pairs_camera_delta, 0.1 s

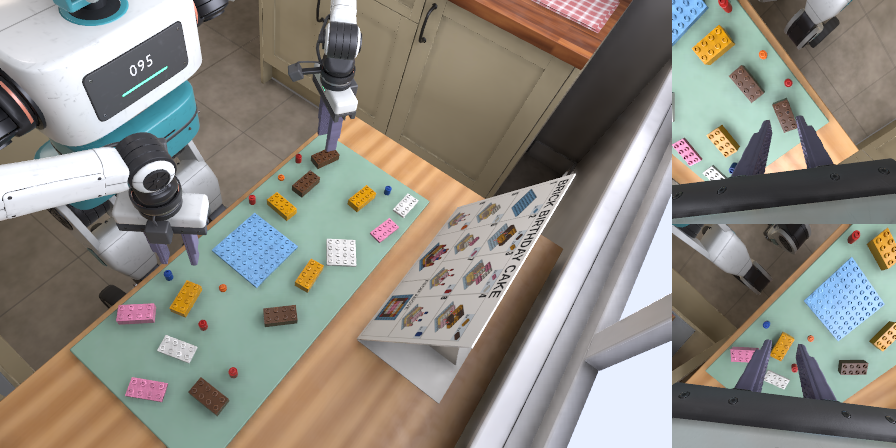R -277 57 801, -12 52 84, 99 6 11, 40. L -21 -199 1044, -12 53 84, -37 -81 45, 40. Base. Camera 866, 12 -53 -84

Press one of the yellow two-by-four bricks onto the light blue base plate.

R: position x=-4 y=+31 z=+18 rotation rx=-1.3 ry=+5.1 rz=+7.3 | L: position x=+0 y=+10 z=+21 rotation rx=+0.7 ry=-4.2 rz=-7.4 | base forward=+0 left=+0 turn_left=+0.0
